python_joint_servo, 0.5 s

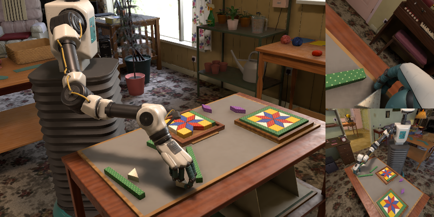R joints 18 47 68 27 -56 30, 472 -641 35, 0 0 -100, 77 -64 0, 38, tips 15 20 125, 24 73 125, 7 73 126, -10 40 66, -21 39 59. Torso joints 321. Base. Camera 486 -1479 656, -7 91 -41, 100 5 -5
arm.servo_j([0.316, 0.814, 1.185, 0.473, -0.979, 0.515])
arm.gripper.move(0.038)
arm.move_thumb(0.015, 0.020, 0.125)
arm.move_index(0.024, 0.073, 0.125)
arm.move_middle(0.007, 0.073, 0.126)
arm.move_ring(-0.010, 0.040, 0.066)
arm.move_little(-0.021, 0.039, 0.059)
torso.move(0.321)
base.move(0.000, 0.000, 0.000)

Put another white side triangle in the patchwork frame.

arm.servo_j([0.321, 0.809, 1.177, 0.471, -0.975, 0.510])
arm.gripper.move(0.017)
arm.move_thumb(0.015, 0.026, 0.125)
arm.move_index(0.024, 0.068, 0.125)
arm.move_middle(0.007, 0.068, 0.126)
